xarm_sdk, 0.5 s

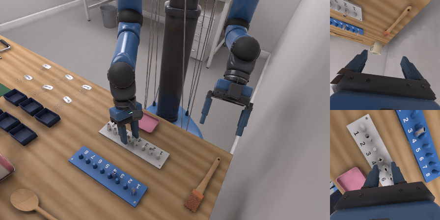R 497 -160 33, 30 11 -95, 69 -71 14, 36. L 534 107 185, 73 -22 -65, 26 97 -4, 94. Base. Camera 870 -71 593, -68 4 -74, -5 99 9
right.set_servo_cartesian([496.8, -160.4, 32.9, 171.9, -17.2, 46.4])
right.set_gripper_position(325)
left.set_servo_cartesian([534.1, 107.3, 185.5, -176.5, 49.2, 167.8])
left.set_gripper_position(850)
base.move(0.0, 0.0, 0.0)

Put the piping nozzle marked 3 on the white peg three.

right.set_servo_cartesian([532.2, -165.8, 81.4, 171.9, -18.1, 49.2])
left.set_servo_cartesian([534.3, 107.1, 185.2, -176.5, 49.2, 167.8])
